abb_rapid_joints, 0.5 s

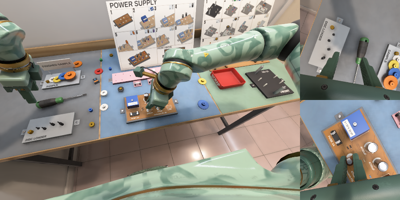R joints 99 39 -101 129 -126 74 -1, 393 -61 65, 10 33 -94, 96 -29 0, 14. L joints -44 137 44 108 -113 100 121, 478 331 136, -5 36 -93, 99 14 1, 46. Torso joints 265. Base. Head -12 58. Camera 164 -15 464, 52 -11 -85, -21 -98 0
T_ROB_R: MoveAbsJ [98.6,38.7,-100.7,128.8,-126.2,73.9,-0.7], vmax, fine, tool0;
T_ROB_R: g_MoveTo 14.4;
T_ROB_L: MoveAbsJ [-44.1,136.7,44.0,107.9,-112.6,100.0,120.6], vmax, fine, tool0;
T_ROB_L: g_MoveTo 46.4;
Set_torso [265.5];
Set_base [0.0,0.0,0.0];
Set_head [-12.3,57.7];

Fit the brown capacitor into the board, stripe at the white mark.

T_ROB_R: MoveAbsJ [96.9,38.3,-101.8,128.0,-127.7,72.6,-1.3], vmax, fine, tool0;
T_ROB_R: g_MoveTo 0.0;
